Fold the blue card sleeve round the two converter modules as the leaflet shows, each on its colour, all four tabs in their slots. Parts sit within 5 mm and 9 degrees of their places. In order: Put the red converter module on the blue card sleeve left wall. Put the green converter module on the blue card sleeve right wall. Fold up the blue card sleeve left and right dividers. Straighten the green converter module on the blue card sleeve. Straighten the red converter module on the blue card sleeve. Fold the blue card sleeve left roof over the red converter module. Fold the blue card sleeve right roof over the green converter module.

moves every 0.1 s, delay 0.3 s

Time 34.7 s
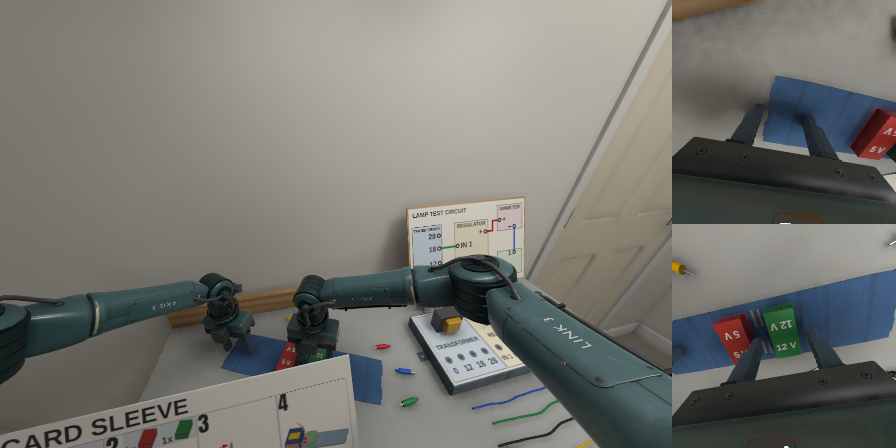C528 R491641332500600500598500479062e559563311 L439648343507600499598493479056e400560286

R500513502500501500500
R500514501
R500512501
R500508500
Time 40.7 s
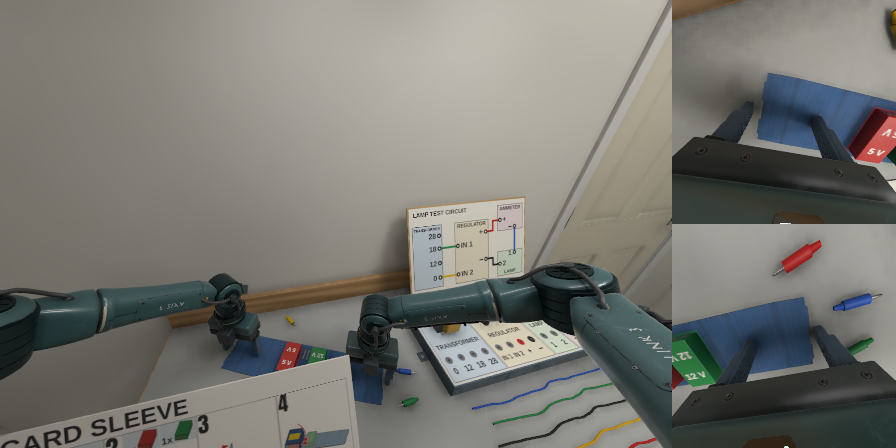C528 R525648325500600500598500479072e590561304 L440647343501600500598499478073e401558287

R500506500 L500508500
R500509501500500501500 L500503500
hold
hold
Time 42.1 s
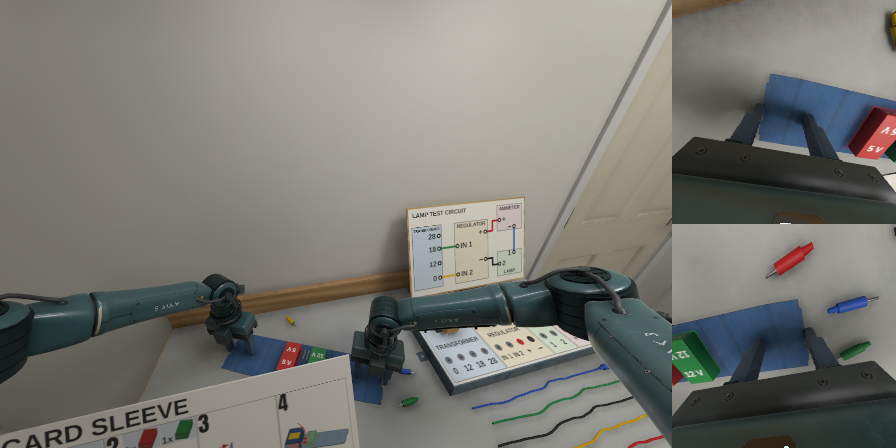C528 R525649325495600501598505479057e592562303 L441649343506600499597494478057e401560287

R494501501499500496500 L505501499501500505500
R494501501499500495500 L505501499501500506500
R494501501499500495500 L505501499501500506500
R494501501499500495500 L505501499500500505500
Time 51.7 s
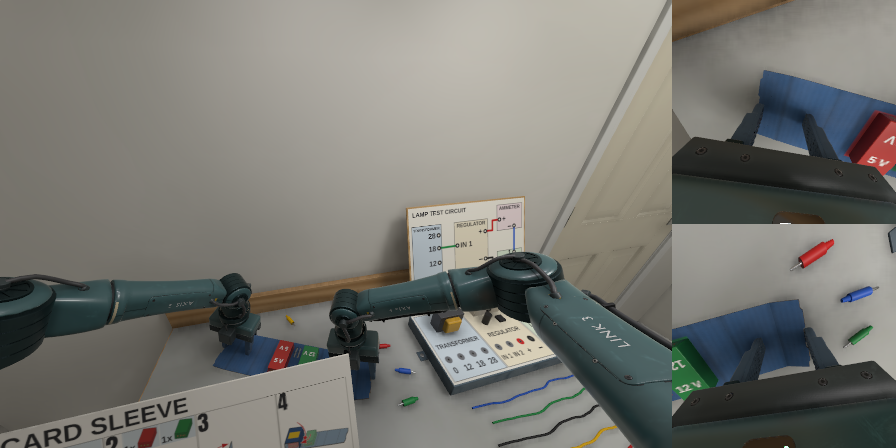C528 R518646327517598496596482479056e574561310 L438646343483598504596517479056e405554290

R503502499501500506516 L496502501499500494516
R504501499501500507500 L496503501498500492500
R502500500502500508527 L498504500498500492528
R499503500502500508500 L501507500499500492500
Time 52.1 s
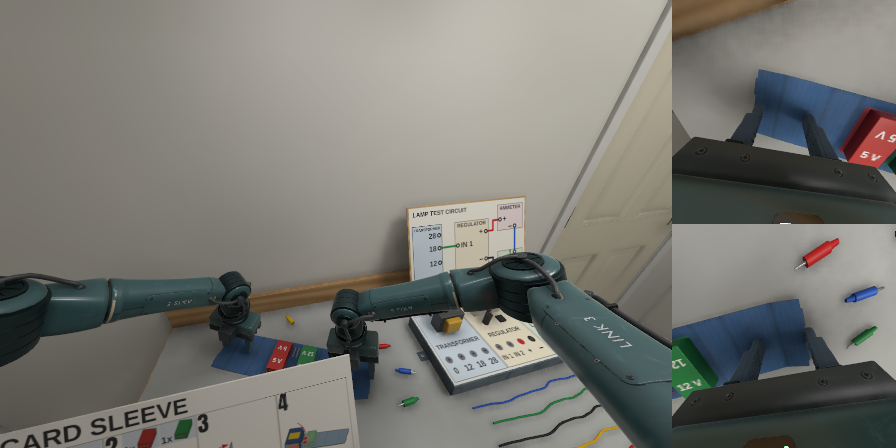C528 R518647327514599497597486479057e574561310 L438646343486599503597514478056e405554290

R495506500501500506500 L505508499499500493500
R496505501500500504500 L504506499
R498503501
L502503500500500500500
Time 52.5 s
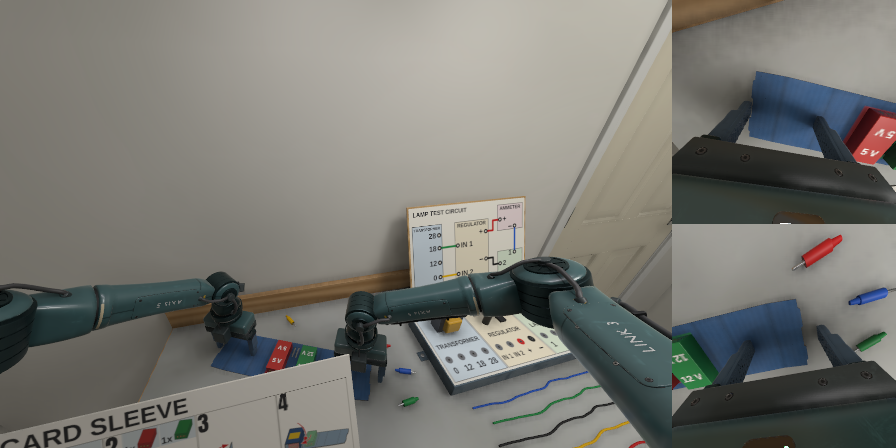C528 R518648326502600500598499479087e582562307 L438648343499600500598501478087e401557287

hold
hold
R506499500500500499468 L496500501500500500469
R512495499 L491497502
R509490499501500502500 L487494502500500500500
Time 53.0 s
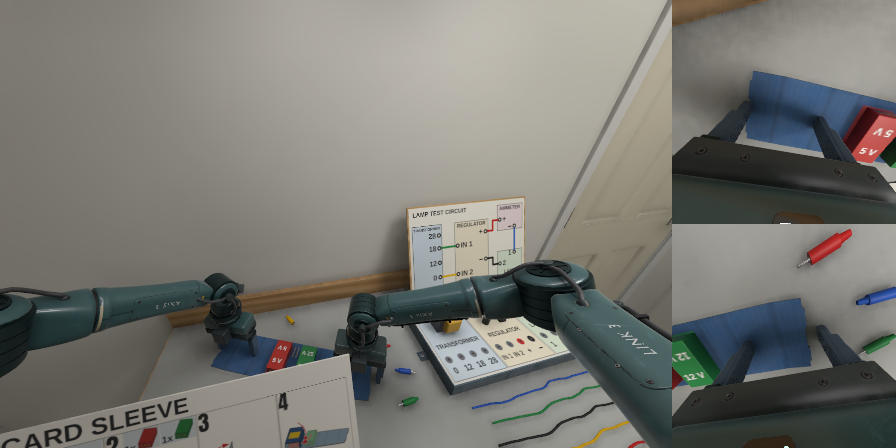C528 R517648327499600500598501479088e583562307 L438648343500600500598500478087e401558287

R502488499501500505500 L488493502499500498500
R498495500501500505500 L490496501499499496500
R496505501500500503500 L493501501499499495500
R497511501 L496506501
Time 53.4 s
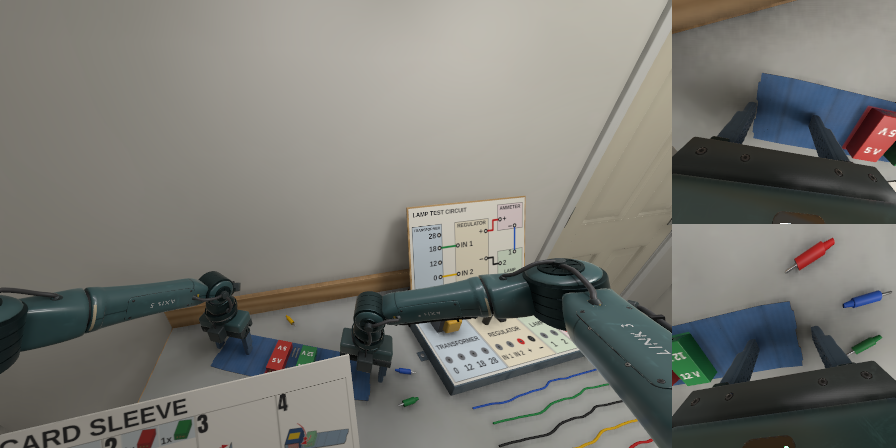C528 R520645326497600501598503479065e588560305 L434646344501600500598499478066e399557286

R499511500 L500509500500500499500
R500507500 L501507499
hold
hold
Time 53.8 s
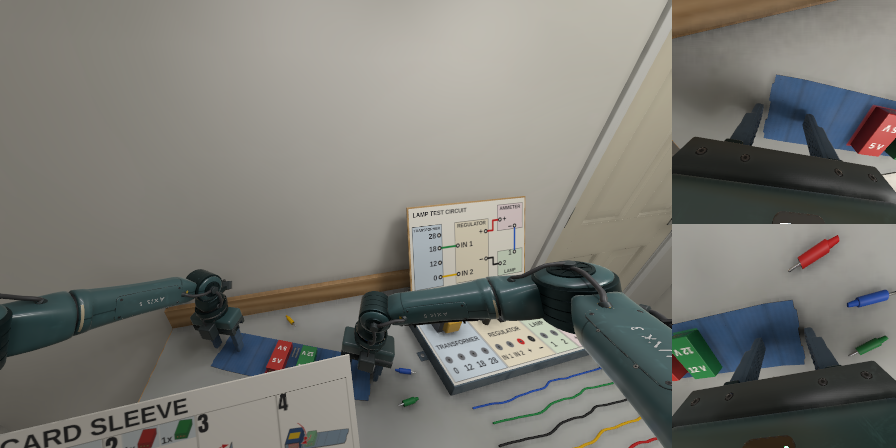C528 R519647326493600501598507479056e588562305 L432647344506600499598493479056e398558284

hold
R500502500500500501500
L500502500499500499500
hold
hold
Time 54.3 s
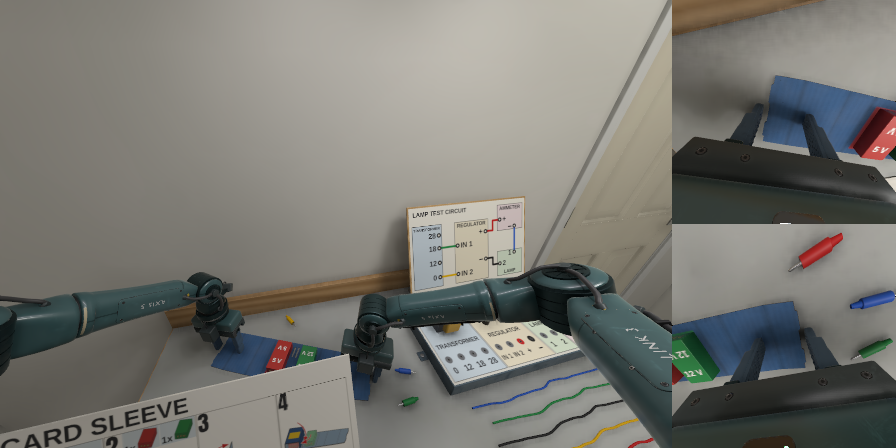C528 R519648327494600501598506479056e587562305 L432648344506600499598494479056e398559285

R497502500 L503502499
R494502501 L506502498
R492502501 L508502498
R493502501 L507502499
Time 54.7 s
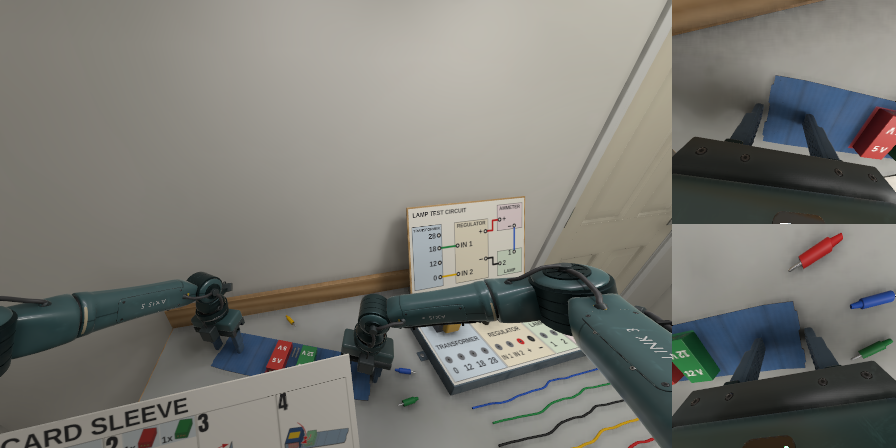C528 R519648327494600502598507479056e588562305 L432648344507600499598493479057e398559285

hold
hold
hold
hold
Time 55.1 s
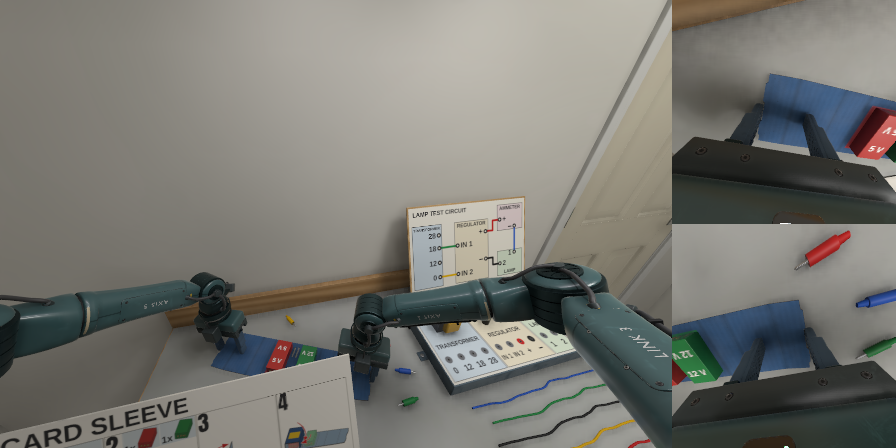C528 R518648327495600501598506479056e586563306 L433648344506600499598494479057e399559285

hold
R494502501 L505502499
R492502501 L507502499
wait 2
L507501498
hold
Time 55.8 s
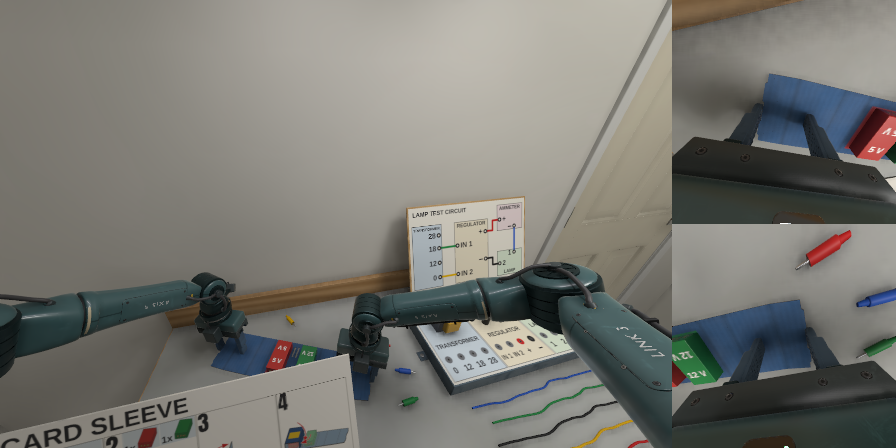C528 R517648327496600501598504479057e585563306 L434648344505600499598494479058e399559285

L507501499
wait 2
R492502501500499501500 L507502499500500500500
R492503501500499498500 L508503499501500503500
R492502501499500497500 L508502499501501504500
R491502501499500497500 L508502499501501504500
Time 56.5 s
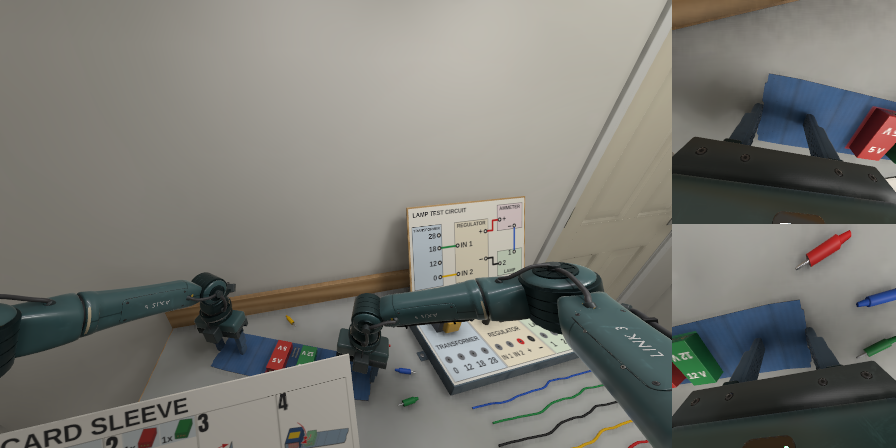C528 R517648327496600501598504479057e584563307 L434648344505600499598495479058e399559286

R491502501499500496500 L508502499500501505500
R491502501499500496500 L508502499500501505500
hold
R491504501500500501500
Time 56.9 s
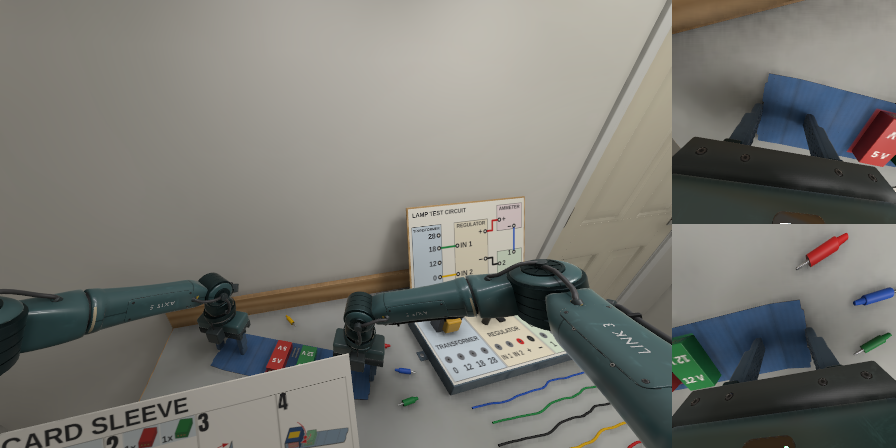C528 R517648327504600499598496479057e580562308 L434648344497600501598503480058e400557287

hold
hold
hold
R491503501500499500500 L508503499500501501500
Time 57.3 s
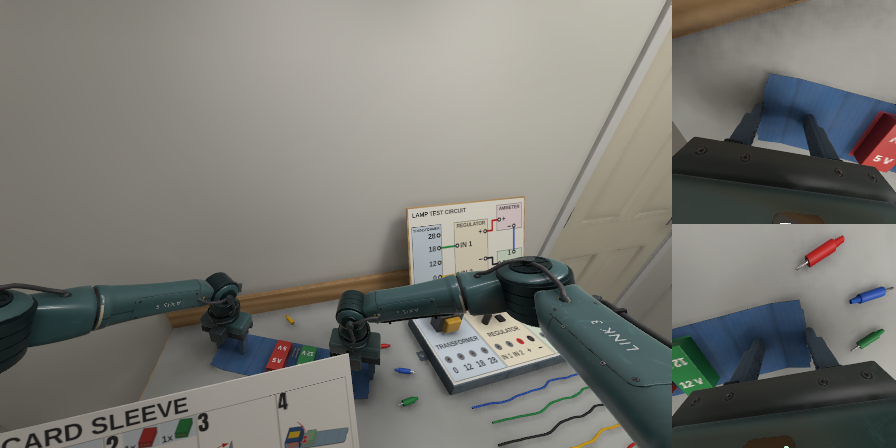C528 R517647327510600498597490479057e577562309 L434647344491600502597509480057e402556288

R491503501499499497500 L508502499501501504500
R490503501499500496500 L508502499501501505500
R490503501499500497500 L508502499500501504500e509496506
R490503501 L508501499
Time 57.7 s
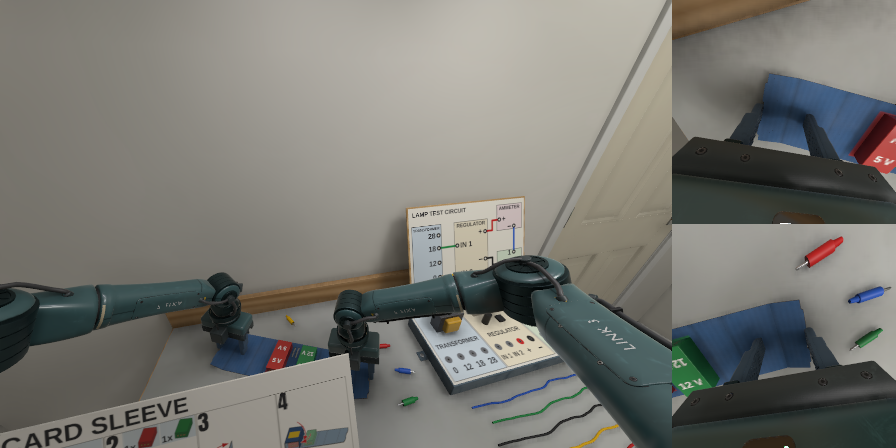C528 R517647327514599497597486479056e574562310 L434647344487599503597514480057e403556289

R490503501500499501500 L509500499
R490503501 L509499499
L509499499
R494504501501500506500 L505501500499500495500
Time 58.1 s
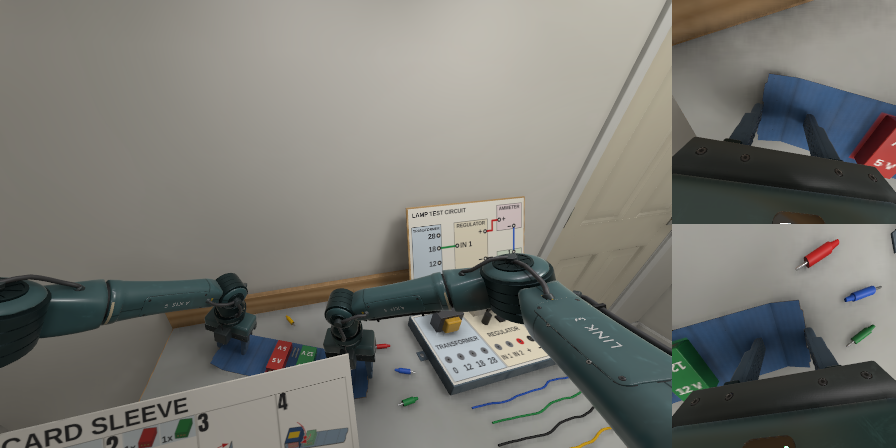C528 R517647327519598496596481479056e571561310 L434646344481598504596519480058e404554290

R497504500502500509516 L501503500499500492514
R499502500502500510500 L500504500498500490500
R501501499501500509525 L498504501498500490530
R498503500501500509500 L501506500498500491500
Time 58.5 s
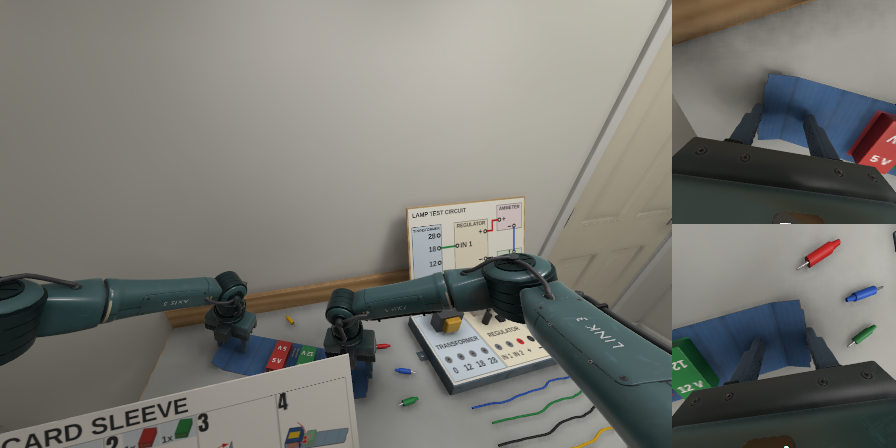C528 R517646327516599497596484479058e572561310 L434646344484599503597516480057e404554290

R495506501502500507500 L505508499499500493500
R496505501501500504500 L504506499
hold
hold
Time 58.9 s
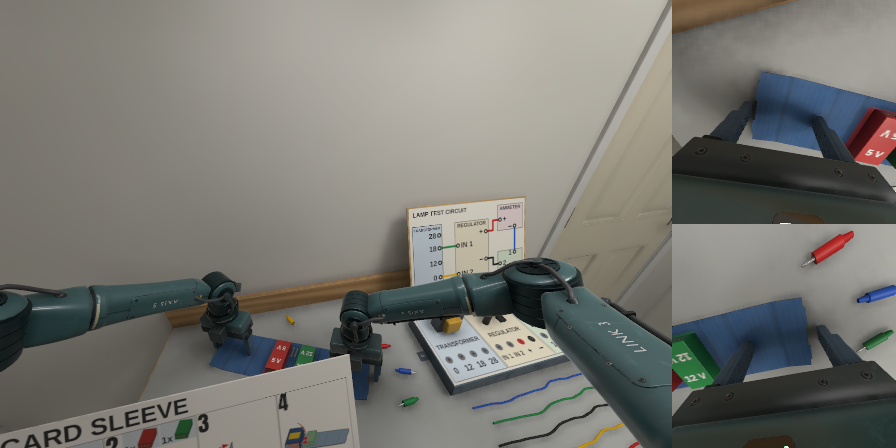C528 R516648327502600499598497479088e579562308 L435648343498600500598502479088e401556287

hold
hold
R496504501500500501493 L502505499499500499494
R493506502500500501490 L502507499499500498490
R494506502500500499500 L502506499500500501500
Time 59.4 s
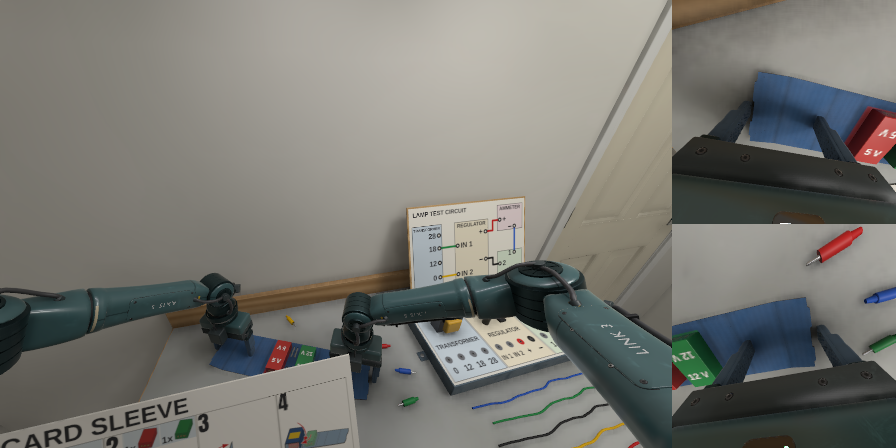C528 R515648327500600500598500479088e580563308 L436648343500600501598500479088e400557287

R496505501499500496500 L504505499500501504500
R496504501498500494500 L504504499500501507500
R496504501498500492495 L504504499501501509496
R496503502498500489500 L504503499502501511500
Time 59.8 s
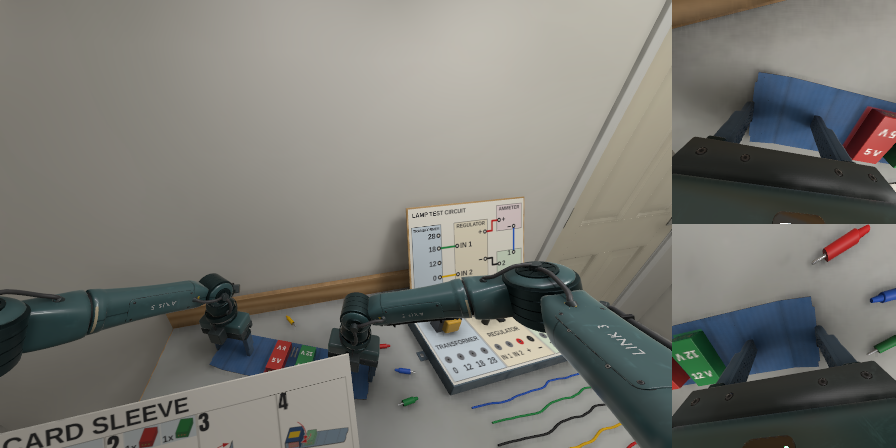C528 R513648328501600500598499479080e578563309 L435648344499600501598501479079e401558288

R495503502497500487493 L505503499502501513495
R495503502497500487500 L505503499502501514500
R494505502498499488493 L505504499502501513494
R494505502498499489500 L505505499501501511500
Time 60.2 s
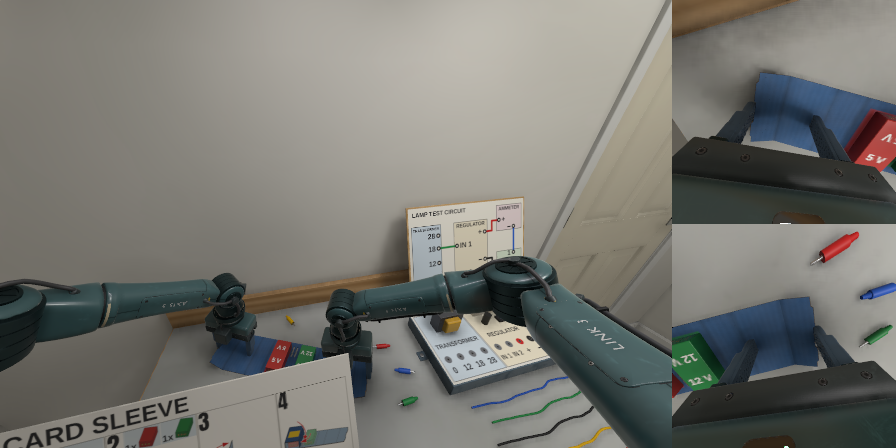C527 R513647328514599497597486479076e572563310 L436647344486599504597515480075e403555290

R495507501498500491487 L505507499500501508486
R493508502499500495500 L507508498500501504500
R495509501499500498487 L506510498500500501484
R494510502500500501500 L506510498499500499500
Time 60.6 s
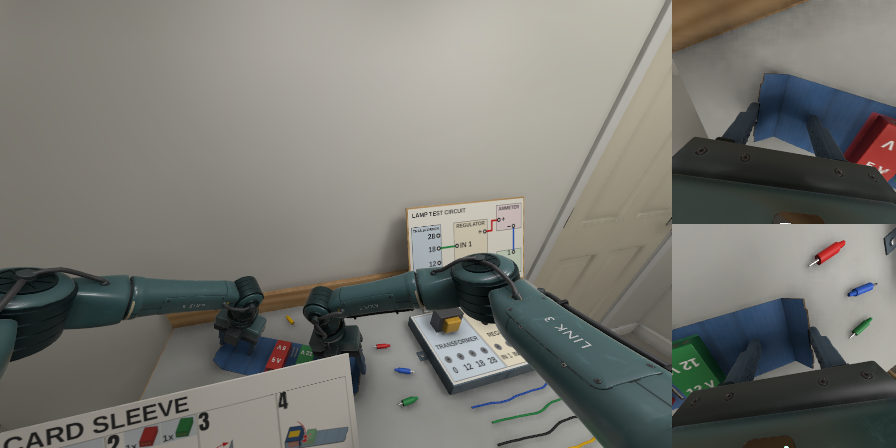C527 R511645329531595494593468480062e560562312 L438645343468594507592533481065e410553294

R496510501500500502488 L504510499499500497487
R494510502501500506500 L505510498498500494500
R496510501501500508492 L504510499498500492492
R495510501502500511500 L505510498497500489500
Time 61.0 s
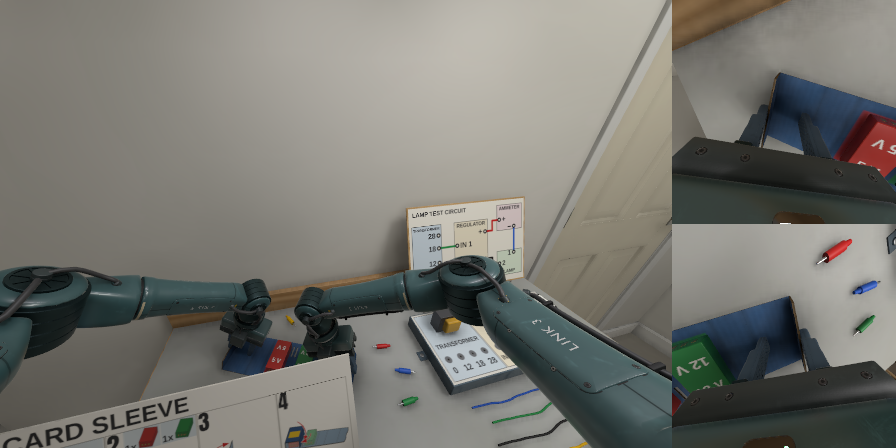C528 R508646329531595494593468480035e555563311 L441646343468595507593532480035e413554295

R497509501502500513500 L503510499497500486500
R496509501502500516500 L504510498496500483500
R495508501503500517500 L505509498496500483500
R495507501502500512500 L505508498497500489500
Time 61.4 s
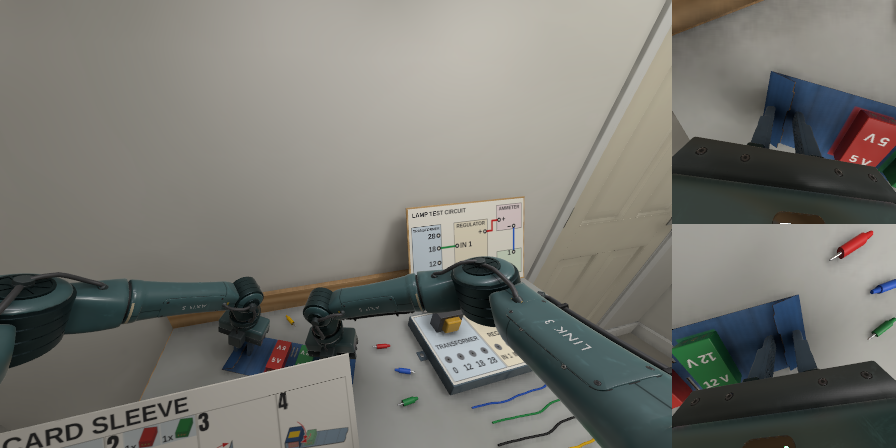C528 R507647330516599497596483479025e563564311 L442648342484599504596517479026e407556292

R497508501500500504496 L504508499499501495496
hold
R497508501500500500510 L503507499499500500510
R499506501499500496500 L502506499500500506500
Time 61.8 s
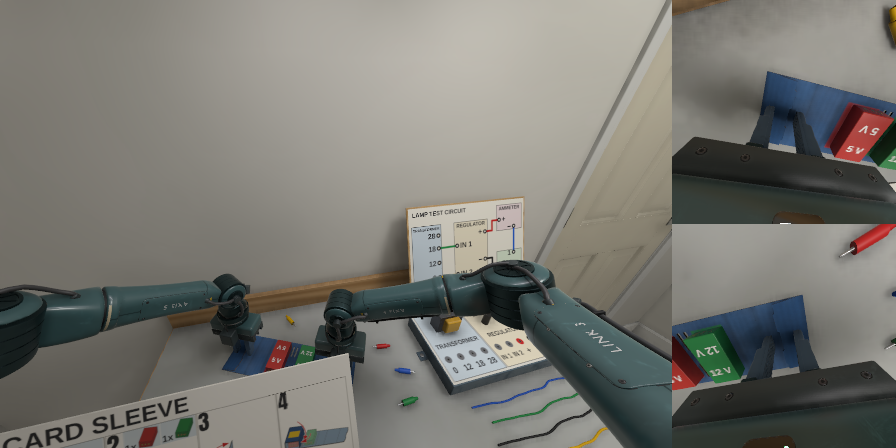C528 R507648330501600500598499479028e572564310 L442648342499600501598501479028e403558289

R503505500498500491526 L496504500501500511521
R509504498498500490500 L490503501501500509500e507494505
R509503499499500496518 L491503501500500503516
R506503499500500506500 L492502501499500494500
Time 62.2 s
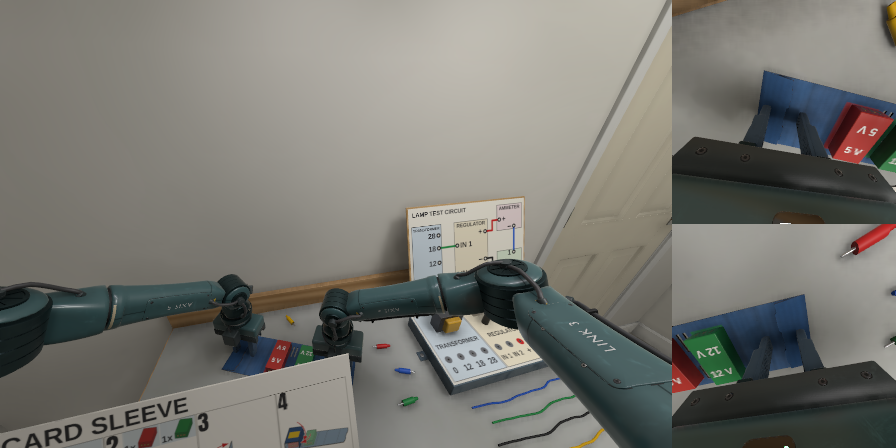C528 R507648329509600499597491479044e568564311 L442648342491600502597510479046e405556290

R503501500502500514500 L496501500497500486500
R501500500503500513500 L498501500497500487500
R499501500502500509500 L502501500499500492500
L501502499499500496500
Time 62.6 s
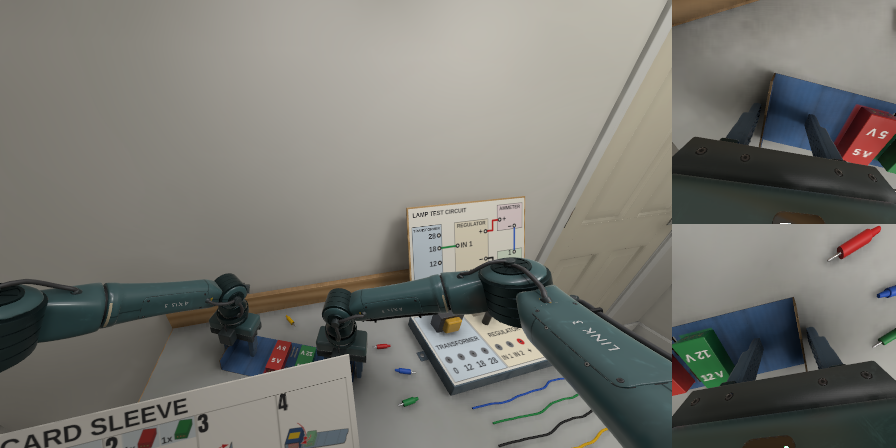C528 R510647328501600500598498479062e575563309 L440647342499600500598501479062e402556287

hold
L500501500500500500500
hold
hold
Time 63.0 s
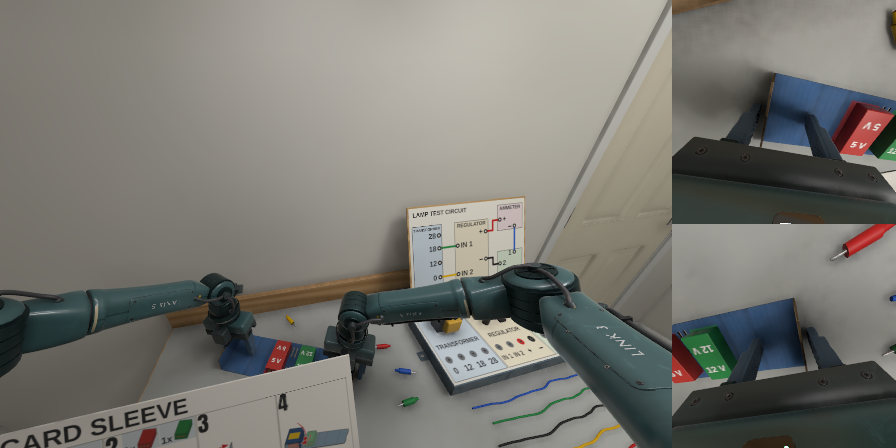C528 R510648328493600501598507480062e579564307 L440648342507600498597493479062e400558286

hold
hold
hold
R499501499
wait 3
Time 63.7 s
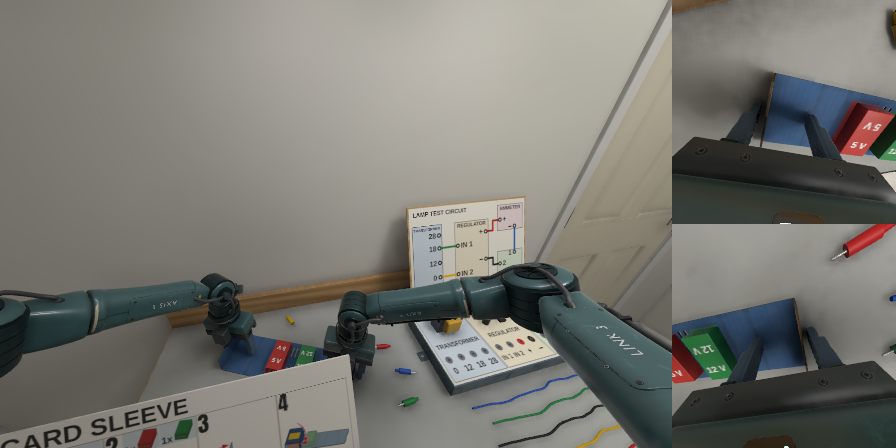C528 R510648329494600501598507480062e579564308 L440648342507600498597493479062e400558286

R501477500e505485502
R498458501e507475503
R483468503500500499500e488483506
R467490505499500497500
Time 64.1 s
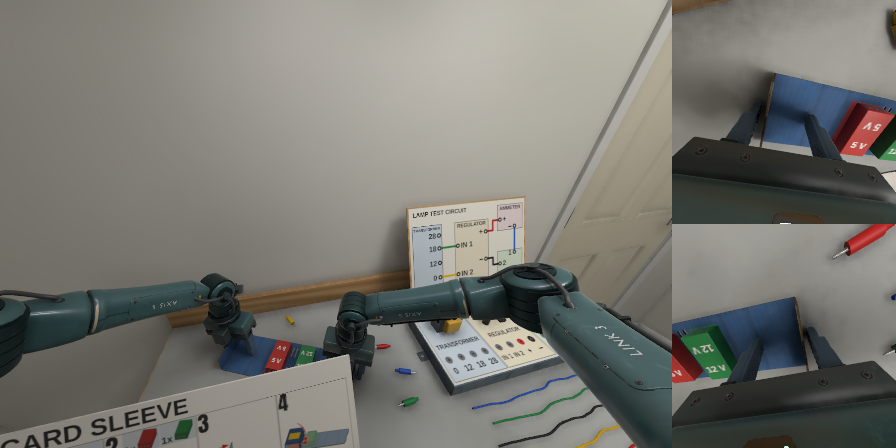C528 R509644328494600501598507480062e579562308 L440648342507600498597493479062e400558286

R454502508499499496500
R451507509499499496500
R460512507
R473514505500500498500
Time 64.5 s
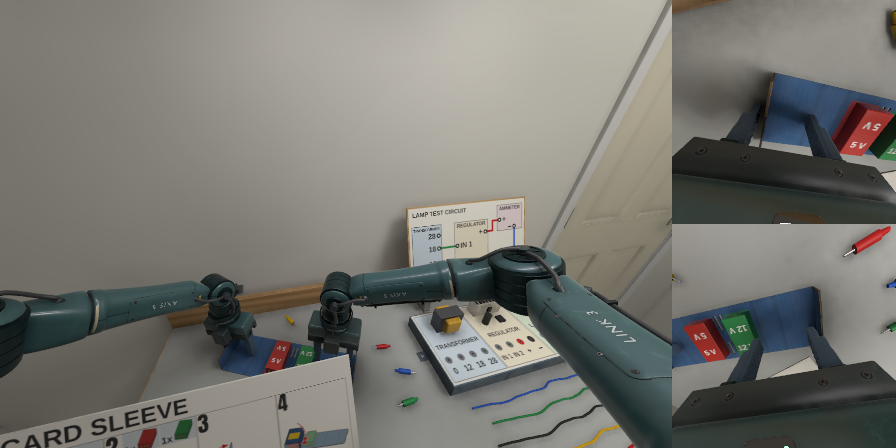C528 R499636330496600501598504480062e573558310 L440648342507600499597493479062e400558286

R487510503
hold
hold
hold
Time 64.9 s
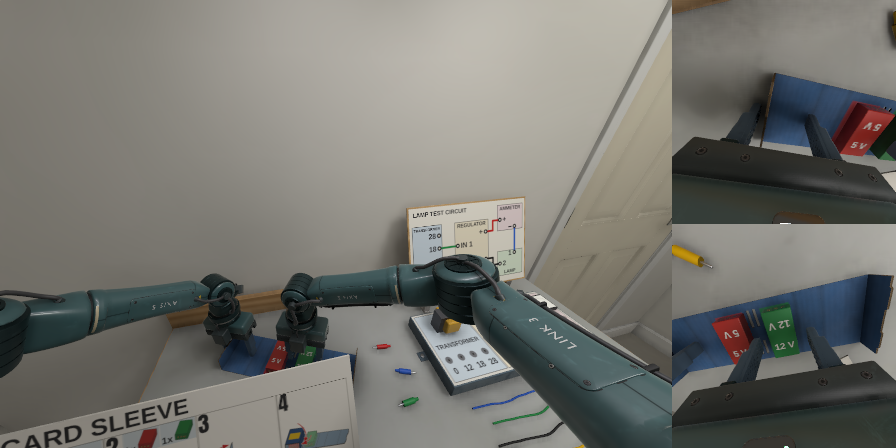C528 R484641333501600499598499480062e551563310 L440648342507600498597493479062e400558286

hold
R501505501
R502511502
R501513501
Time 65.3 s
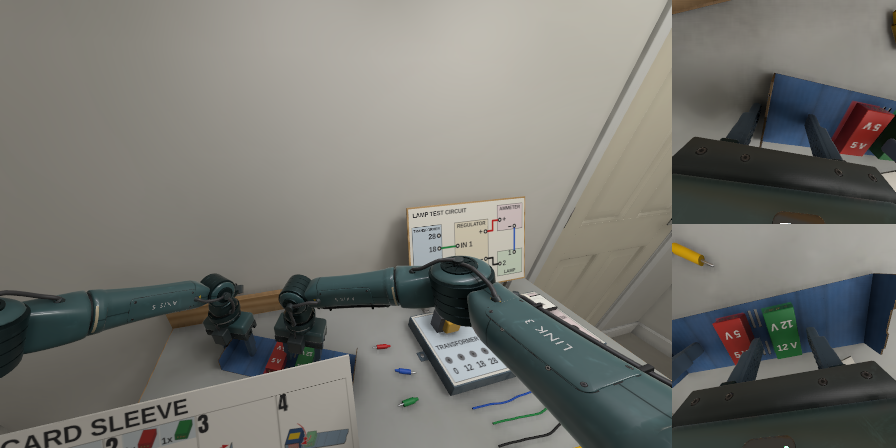C528 R484641333500600500598500480062e551563310 L440648342507600499597493479062e400558286

R500511500500500501500
R500507500
hold
hold
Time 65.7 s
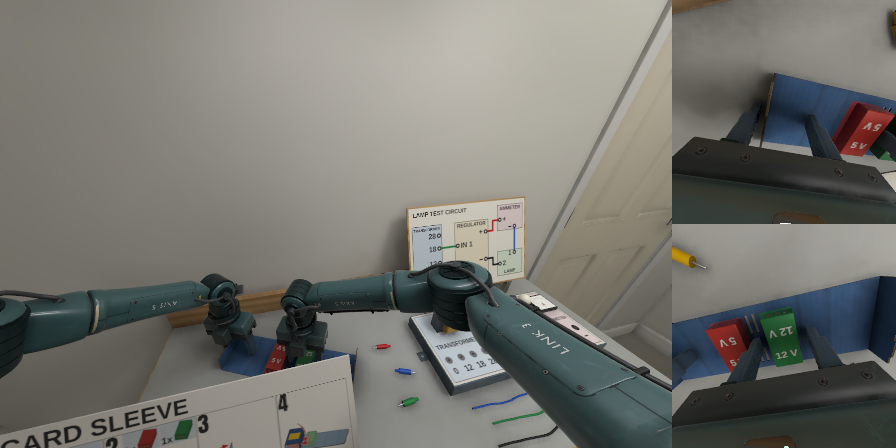C528 R484646334500600500598500480062e550565310 L440648342507600498597493479062e400558286

R500500500500500500468
hold
hold
hold
hold
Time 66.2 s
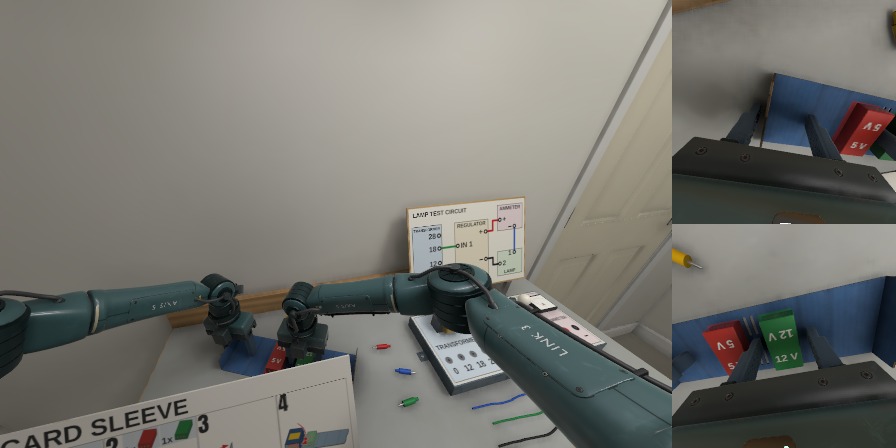C528 R485647334500600500598500480056e551566310 L440648342507600499597493479062e400558286

hold
R499499500
R498497500500501500500
R497495500
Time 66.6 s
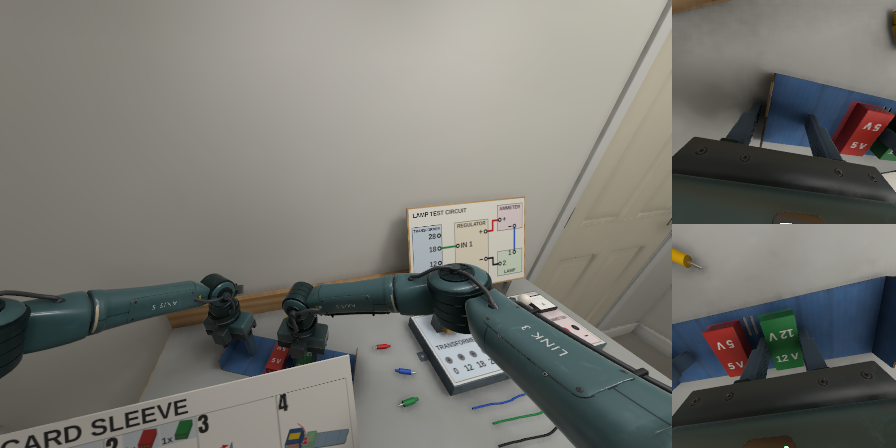C528 R485647334500600500598500480039e551566310 L440648342507600499597493479062e400558286

R497499500
R499504500500500500521
R500504500
hold
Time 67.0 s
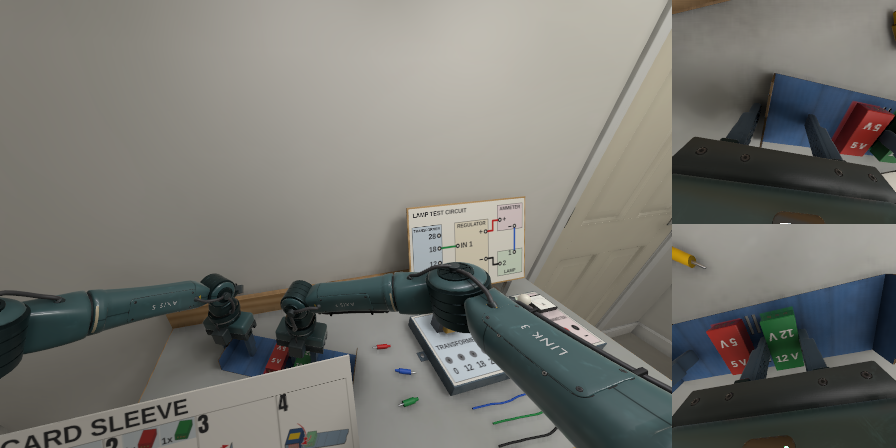C528 R484646334500600500598500479039e550565310 L440648342507600498597493479062e400558286

hold
hold
hold
hold
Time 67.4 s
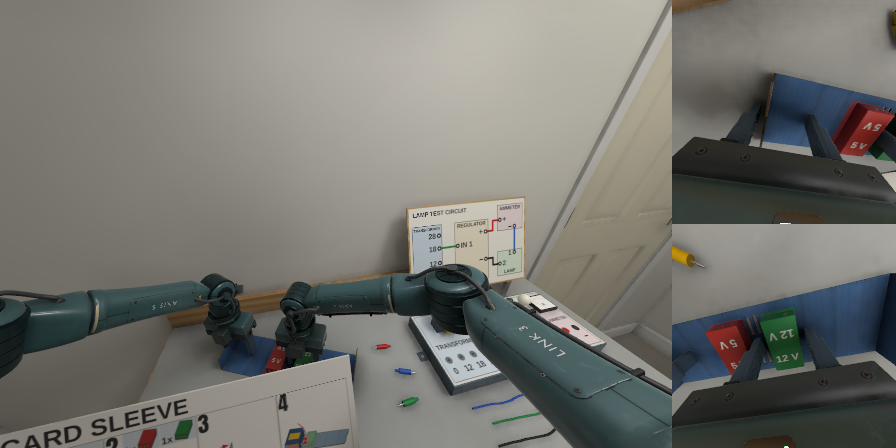C528 R483647334500600500598500479060e549566310 L440648342507600499597493479062e400558286

hold
R500487500 L500477500
R503474500500500500503 L503457499
R516472497501500501500 L519466497500500501500
R532479494501500502500 L536489493500500503500
R546487492500500503500 L549502492500501504500
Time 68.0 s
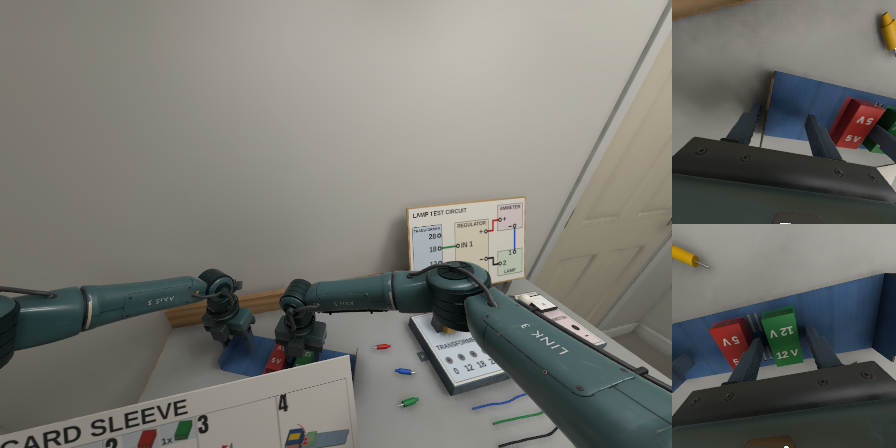C528 R484643334500600500598500479060e550565310 L440642342507600499597493479062e399556286

R552493491500500504500 L552506491501501504500e532499520
R543504491500500503500 L542510491501501503500
R529513494500500502500 L530513494501500502500
R513522497500500501500 L514510498
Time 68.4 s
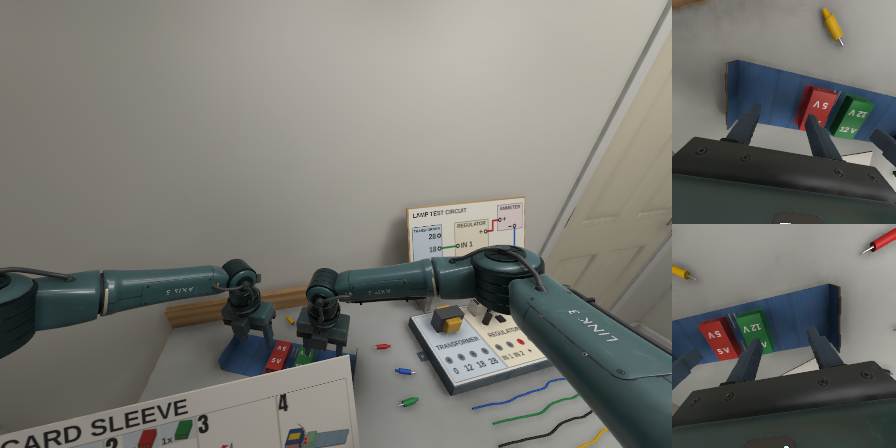C528 R499635331496600501598504479063e566558311 L456637339503600499598497478062e404552289

R503527499
R500524500 L500500500
R500518500
R500509500
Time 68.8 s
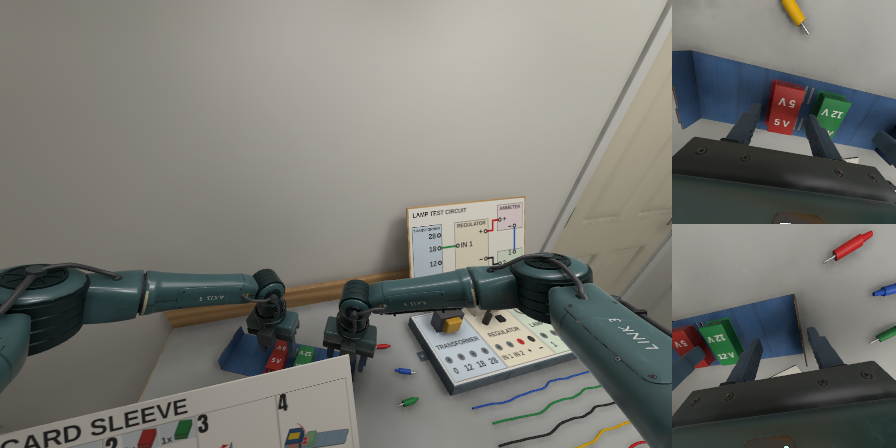C528 R510642328493600502598507479063e581560308 L467641336500600500598500478062e414553294

hold
hold
hold
hold
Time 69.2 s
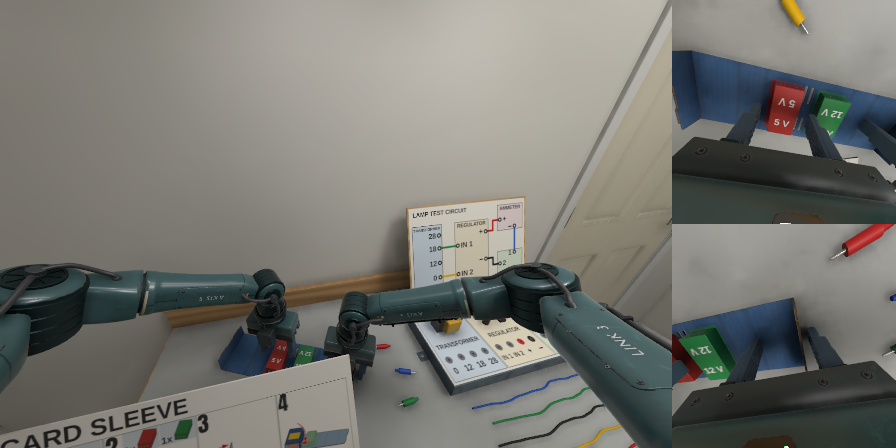C528 R510648328493600502598507479063e579564308 L467641336500600500598500478062e414553294

hold
hold
hold
R499499500
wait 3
L500506500
L500512500500499500500
L501514499
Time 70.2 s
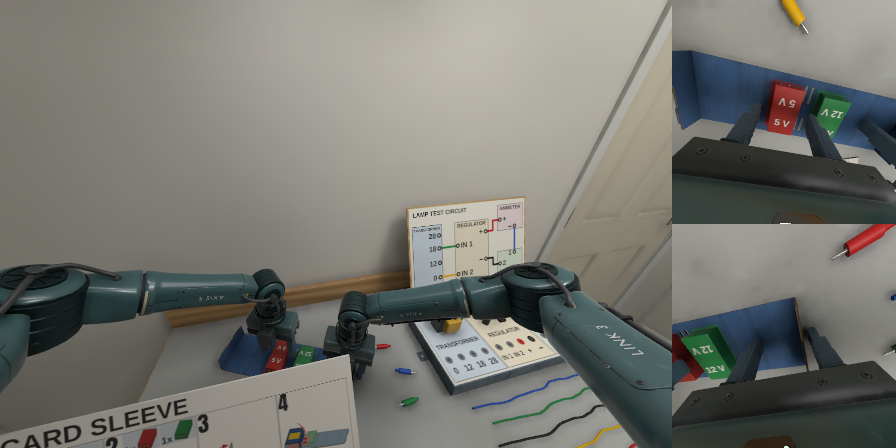C528 R509648328493600502598507479063e579564308 L467641336500600500598500478062e414553294

L501512500
L500507500
hold
hold
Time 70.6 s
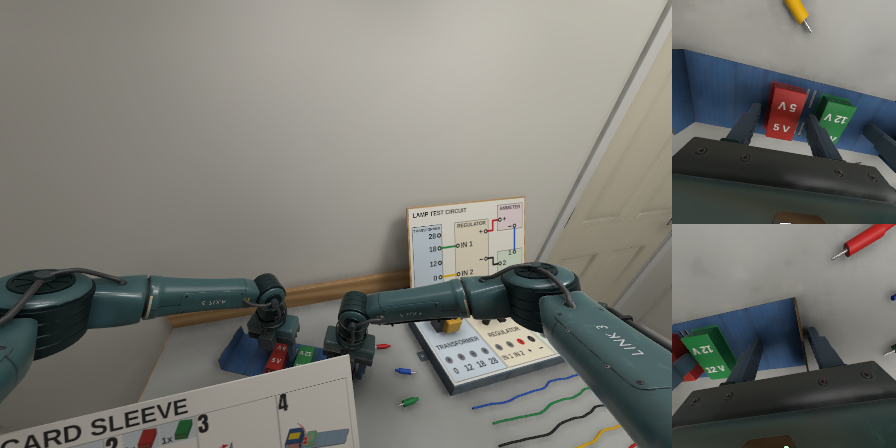C528 R509648328493600502598507479063e579564308 L467645336500600500598500479062e414555294

L500500500500500500468
hold
hold
hold
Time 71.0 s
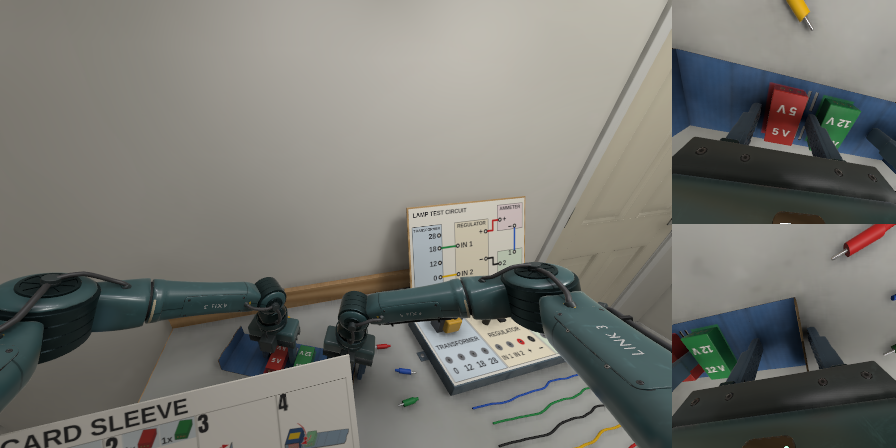C528 R509648328493600502598507479063e579564308 L468646336500600500598500479062e415557294

hold
hold
L499499500
L496496500
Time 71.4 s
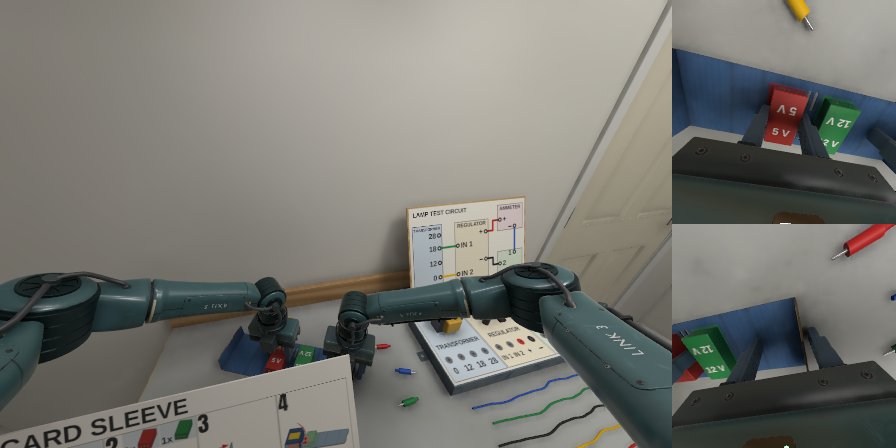C528 R509648328493600502598507479063e579564308 L468647336500600500598500479040e415557295

L495497501
L498503500
L499505500500500500521
hold
L500502500
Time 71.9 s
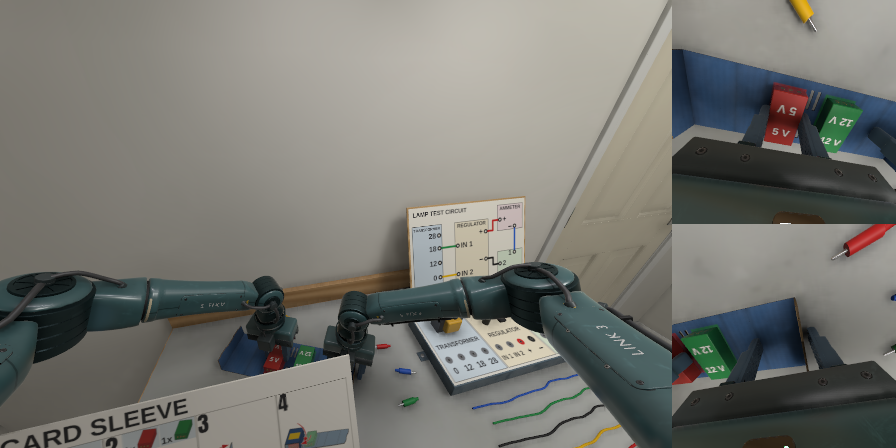C528 R509648328493600502598507479063e579564308 L466646336500600500598500479039e414556294

hold
hold
hold
hold
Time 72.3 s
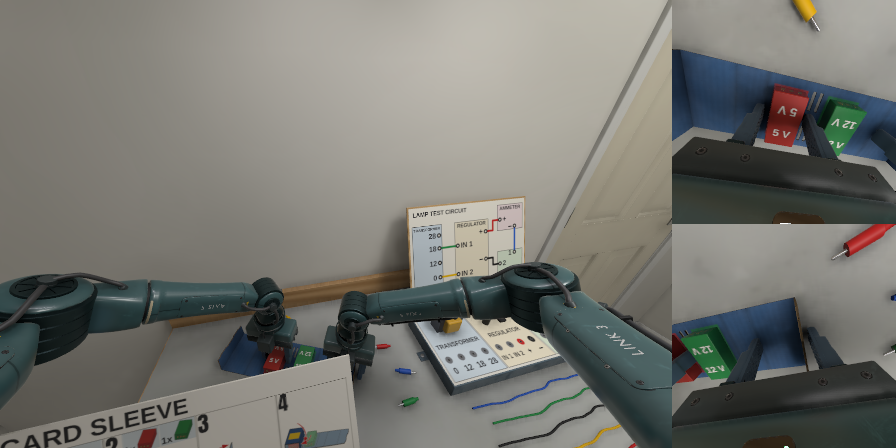C528 R509648328493600502598507479063e579564308 L466647336500600500598500479059e414557294

hold
L500486500
L497474501500500500503
L484472503500500499500
L469478506499500498500
L455486509499500497500
